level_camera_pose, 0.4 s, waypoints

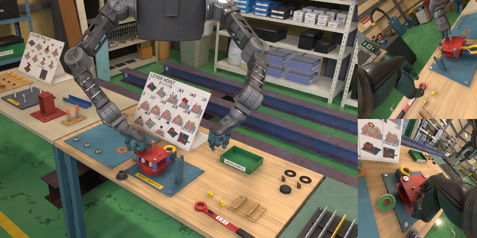R -162 861 1329, 0 100 0, 100 -1 -7, 7, tips 17 32 107, 17 67 108, 7 43 74, -10 40 66. L 168 732 1177, 0 100 1, 93 -1 37, 17, tips 15 -25 125, 15 -70 125, 6 -43 74, -10 -40 66. Base. Camera 947, 1 46 89, 100 -2 0
R460715582500600500600499493007t500500500i500500500m500500500r500500500 L542683544500600501593499537017t500500500i500500500m500500500r500500500 B500500500

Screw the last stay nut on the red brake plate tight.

R460715582500600500599500484000t501503498i501492498m500500499r500500499 Li499500500
